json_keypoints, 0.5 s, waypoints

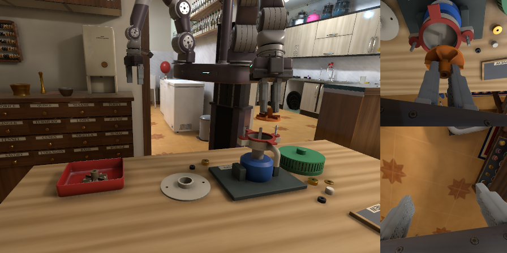R 321 -261 226, 0 0 -100, 0 100 0, 94. L 356 475 210, 21 21 -95, -70 71 1, 18. Base. Camera 870 716 305, -67 -69 -27, -72 69 3
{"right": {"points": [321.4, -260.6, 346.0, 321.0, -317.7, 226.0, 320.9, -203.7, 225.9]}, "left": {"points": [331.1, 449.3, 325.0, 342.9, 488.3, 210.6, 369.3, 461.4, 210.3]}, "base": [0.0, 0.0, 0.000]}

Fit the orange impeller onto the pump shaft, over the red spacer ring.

{"right": {"points": [321.3, -260.0, 346.1, 321.0, -317.0, 226.1, 321.0, -203.0, 226.1]}, "left": {"points": [334.3, 437.2, 312.3, 353.5, 467.7, 197.4, 366.9, 452.9, 197.4]}, "base": [-0.2, 0.0, 0.000]}
